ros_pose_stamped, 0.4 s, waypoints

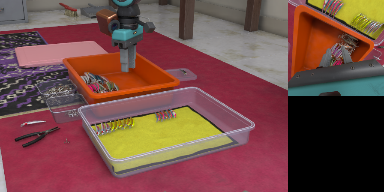R 867 -10 141, 0 0 -100, 14 99 0, 33. Camera 489 926 478, 30 -87 -40, -94 -33 0
pose: {position: {x: 0.8673, y: -0.0097, z: 0.1407}, orientation: {x: -0.071, y: -0.997, z: 0.002, w: 0.000}}
gripper: {position: 0.0328}

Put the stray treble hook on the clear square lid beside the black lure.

pose: {position: {x: 0.9129, y: 0.1484, z: 0.1408}, orientation: {x: 0.140, y: -0.990, z: -0.003, w: 0.000}}
